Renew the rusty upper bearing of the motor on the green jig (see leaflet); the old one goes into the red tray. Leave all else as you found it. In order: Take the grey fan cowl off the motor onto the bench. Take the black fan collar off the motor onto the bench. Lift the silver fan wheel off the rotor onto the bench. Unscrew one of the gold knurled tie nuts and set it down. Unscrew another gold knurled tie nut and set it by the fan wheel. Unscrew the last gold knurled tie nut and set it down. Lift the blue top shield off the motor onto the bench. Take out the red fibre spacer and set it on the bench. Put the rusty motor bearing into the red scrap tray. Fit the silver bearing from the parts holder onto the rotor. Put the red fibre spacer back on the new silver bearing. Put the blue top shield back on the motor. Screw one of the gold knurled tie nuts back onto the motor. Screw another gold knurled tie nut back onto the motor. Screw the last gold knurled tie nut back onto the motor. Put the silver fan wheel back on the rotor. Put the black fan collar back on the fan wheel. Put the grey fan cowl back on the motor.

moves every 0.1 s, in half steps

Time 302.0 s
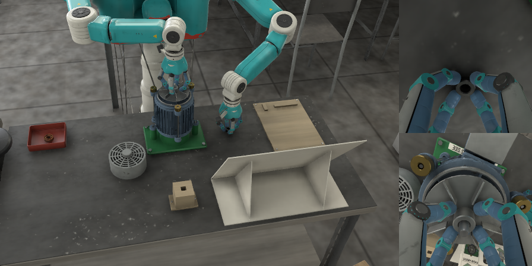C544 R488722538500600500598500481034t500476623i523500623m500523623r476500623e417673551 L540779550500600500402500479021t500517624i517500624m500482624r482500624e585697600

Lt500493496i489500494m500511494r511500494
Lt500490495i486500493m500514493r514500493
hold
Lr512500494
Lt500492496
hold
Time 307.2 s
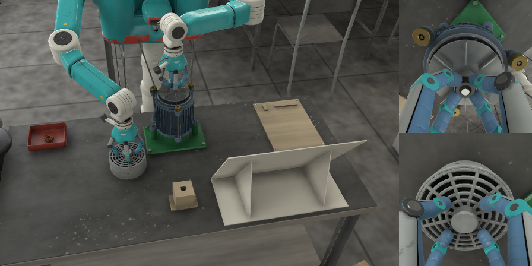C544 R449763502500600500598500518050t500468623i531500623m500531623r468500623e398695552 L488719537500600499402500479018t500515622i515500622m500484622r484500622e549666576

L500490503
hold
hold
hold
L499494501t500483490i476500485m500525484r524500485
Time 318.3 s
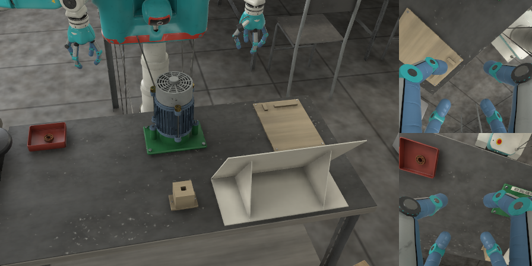C544 R416699542499600500596501471060t500463623i537500623m500537623r463500623e349657566 L552700571500600500402500479060t500537623i537500623m500464623r464500623e603656623

hold
hold
hold
hold
hold
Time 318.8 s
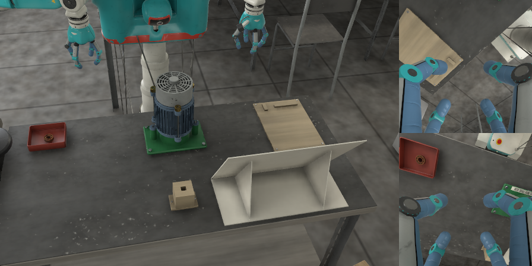C544 R416699542499600500596501471060t500463623i537500623m500537623r463500623e349657566 L552700571500600500402500479060t500537623i537500623m500464623r464500623e603656623

done
